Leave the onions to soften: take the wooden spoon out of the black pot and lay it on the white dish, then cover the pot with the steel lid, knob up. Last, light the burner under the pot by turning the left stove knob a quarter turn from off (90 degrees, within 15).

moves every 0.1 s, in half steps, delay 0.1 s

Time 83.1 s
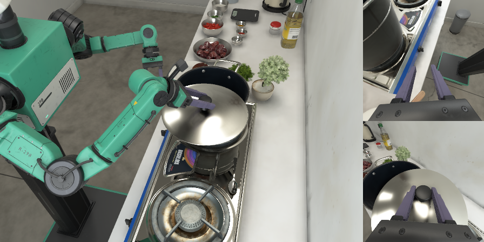C547 R516659422573559534542499409041e425652352 L467706482509578438401500485040e390669515

R517496600500494500500
R517496600502494500500 L496498497
R513498595502494500500
R513504587e520464568
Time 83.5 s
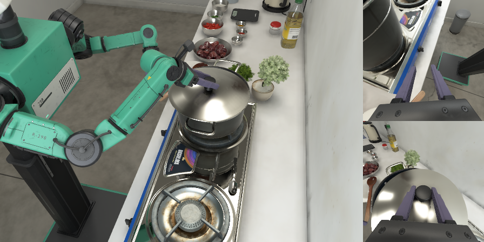C547 R521659447571560537546500411041e434646373 L467706482509578438401500485040e390669515

R507516560500498500500e514466543
R502528529500498500500e505484517
R497528506e499502504
R497524495e498508502
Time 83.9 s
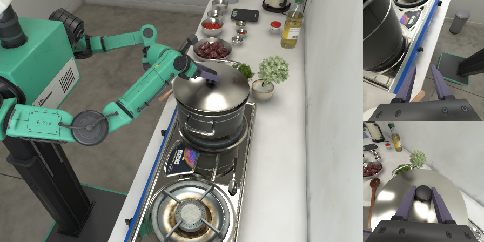C547 R523665457570560537547500412041e435642378 L467706482509578438401500485040e390669515

R500514498
R506504503
R505500505500500498500
R506502503503500496500e502494502
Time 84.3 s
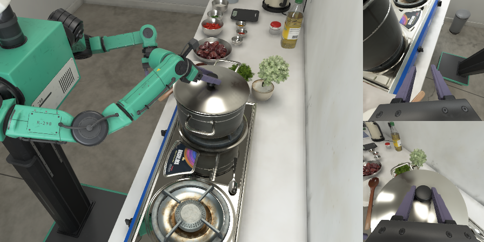C547 R524667457571560537547500412041e435642379 L467706482509578438401500485040e390669515

R500502498503500496500e501494492
R495502495503500496500e502498490
R495502495e499500492
hold
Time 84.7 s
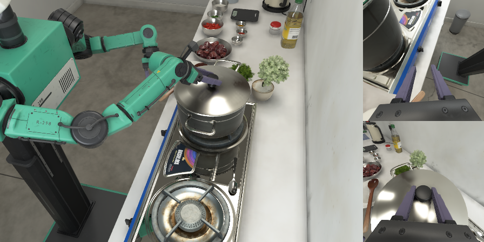C547 R524668457572558539547500412041e435641378 L467706482509578438401500485040e390669515

hold
hold
hold
hold
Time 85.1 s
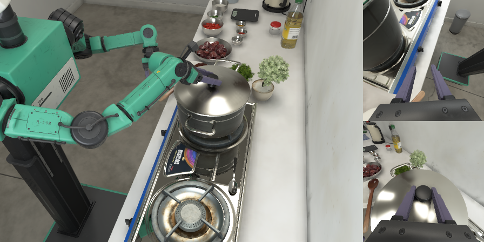C547 R524668457572557539547500412041e435641377 L467706482509578438401500485040e390668515

hold
hold
hold
hold
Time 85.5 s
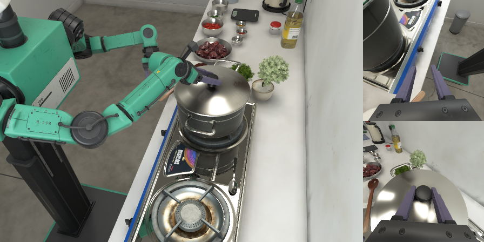C547 R524668457572557539547500412041e435641377 L467706482509578438401500485040e390668515

hold
hold
hold
hold
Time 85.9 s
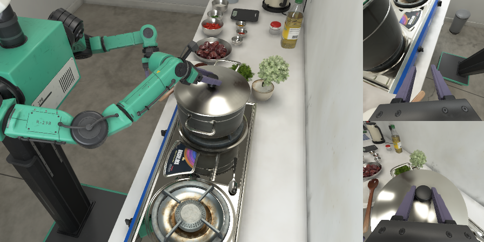C547 R524668457572558539547500412041e435641377 L467706482509578438401500485040e390668515

R496500499500500500529
hold
hold
hold
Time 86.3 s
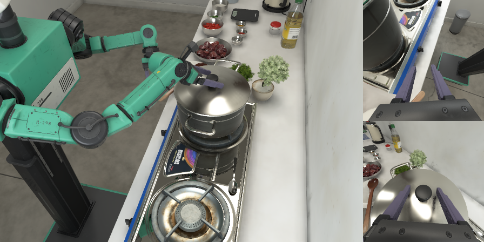C547 R524668457572558538547500412070e435642378 L467706482509578438401500485040e390668515

hold
R489486492 L497502491502494500500
R478470486 L497508479504486503500
R463452478 L495514465506478503500
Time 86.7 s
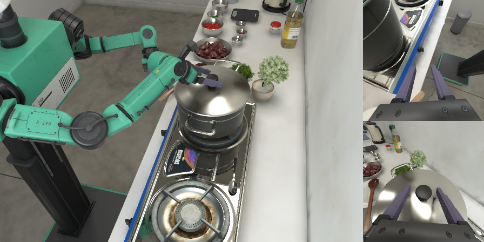C547 R522665456572558539547500412070e435641375 L467707480511579440402499480040e389669514

R452436472 L493518456508472503500
R444430471 L491522452508468503500
R444432471 L492524450507464505500
R453444476 L493524452507464505500e471516465
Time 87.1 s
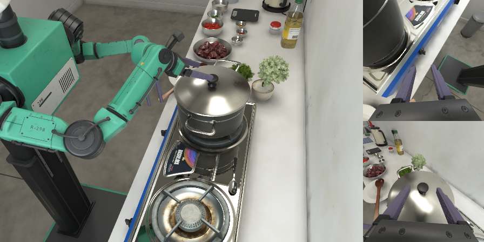C547 R511651450572557539547500412070e435638365 L466712470522583449410497457040e382671508

R464460482 L493524452506464503500
R480474489 L493524454504464501500
L494522459502464498500
L494522463501466494500
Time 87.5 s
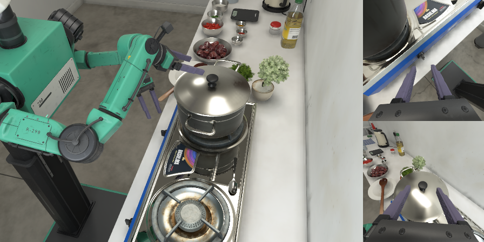C547 R506645447572557539547500412070e435636363 L465718460534585460425498434040e375674499

L493520465499466492500
L494518471496466489500
L496518475494468485500
L497516481493470483500
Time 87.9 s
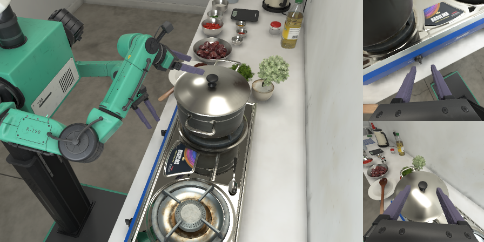C547 R506645447572558539547500412070e435636363 L465723453550580468445502417040e364672488

L496514487491470480500
L497512493490474476500
L498510498488478474500
L499508504488480474500
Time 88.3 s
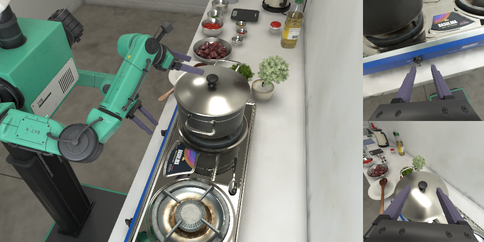C547 R506645447572558539547500412070e435636363 L465726451568568474463502407040e355665482

L499504508488480472500
L499502508490484476500
L499502508493490483500
L499500504496494489500
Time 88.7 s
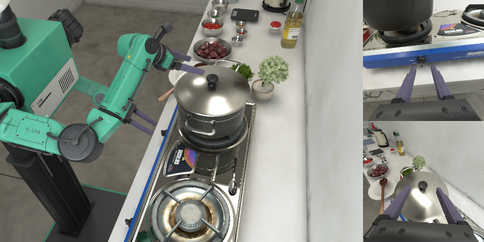C547 R506645447572558539547500412070e435636363 L465727453582554478474500403040e355663489

hold
L498498500500500498500
hold
L498500500500500500490
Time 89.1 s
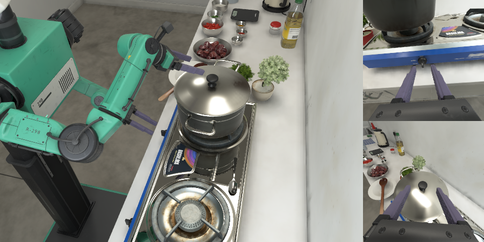C547 R507646447572558539547500412070e435636363 L465727453583552479475500403040e355663490

L504504499
L513512496
L521516493
L526520492
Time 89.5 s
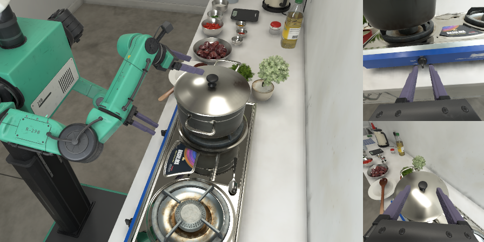C547 R506645447572558539547500412070e435636363 L467729453583552479475500403030e357665489

L523520494
L519516493
L511508496
L502502498
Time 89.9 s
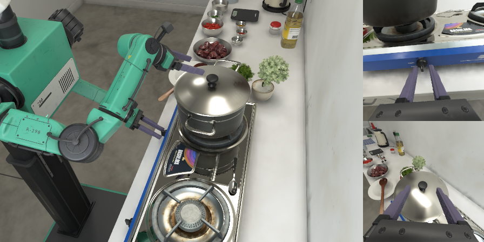C547 R507646447572558539547500412070e435636363 L473733451583552479475500403030e362670487

hold
L498498500500500500470
hold
hold
